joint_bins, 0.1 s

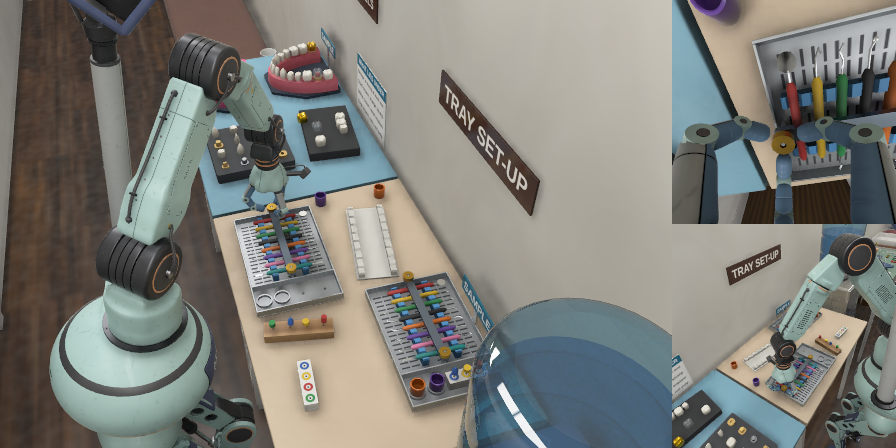R joints -55 30 114 -11 32 -171, 234 376 38, -1 1 -100, -57 -82 -1, 34, tips 0 -25 132, 21 12 132, -22 12 132. Torso joints 272. Base. Camera 212 -934 1168, 10 73 -67, 99 -16 -2

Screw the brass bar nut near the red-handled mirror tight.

128 128 128 128 128 131 49 128 133 128 125 127 129 131 126 128 128 128 128 128
